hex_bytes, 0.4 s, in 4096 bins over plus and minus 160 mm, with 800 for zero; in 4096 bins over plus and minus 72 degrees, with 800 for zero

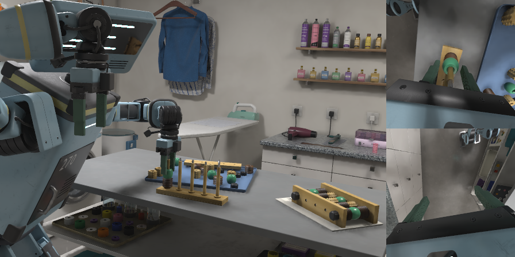R -211 145 911, 0 100 0, 14 0 99, 110. L -77 408 1585, 0 100 0, 43 1 90, 50. Base. Camera 1338, 1 15 99, 100 -4 0

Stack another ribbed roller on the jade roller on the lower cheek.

8008008008008008000007FC8065F68008008008A7800800800
